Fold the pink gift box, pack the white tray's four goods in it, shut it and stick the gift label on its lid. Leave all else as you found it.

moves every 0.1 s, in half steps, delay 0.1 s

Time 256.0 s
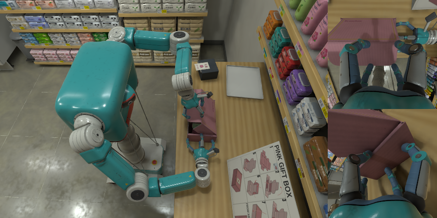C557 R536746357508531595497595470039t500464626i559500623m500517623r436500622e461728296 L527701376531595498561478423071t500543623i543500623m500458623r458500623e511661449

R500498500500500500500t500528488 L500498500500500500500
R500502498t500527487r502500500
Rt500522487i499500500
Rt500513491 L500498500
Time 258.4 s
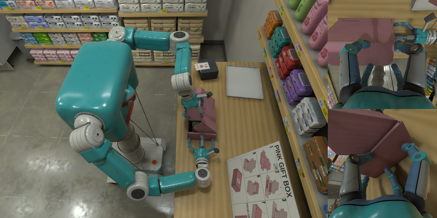C557 R536747357508528596498596472037t500466626i559500623m500517623r440500623e461728297 L527702376531595498561478423071t500543623i543500623m500458623r458500623e511661449

Rt500517496
Rt500518491 L502498500
Rt500514492 L504498499
Rt500509492 L504500499500500502500
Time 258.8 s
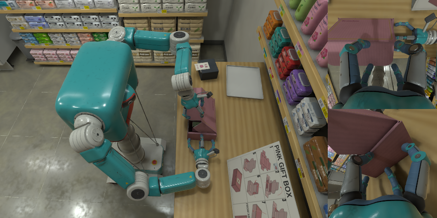C557 R536747357508528596498596472037t500466625i559500623m500517623r440500623e461728297 L527701376531595498561478423071t500543623i543500623m500458623r458500623e511661449

Rt500510491
Rt500514490
Rt500518491
Rt500502502
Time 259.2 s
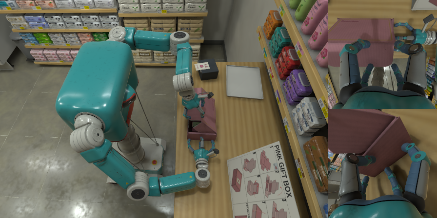C557 R536749357508530595497596471025t500478615i559500623m500517623r440500623e461728297 L528702375530595497561479423071t500543623i543500623m500458623r458500623e511662449

R502490484486490496500t500493507
R507480463471474492500t500490508
R517476458460460485500t500493504
R530480471457448476500
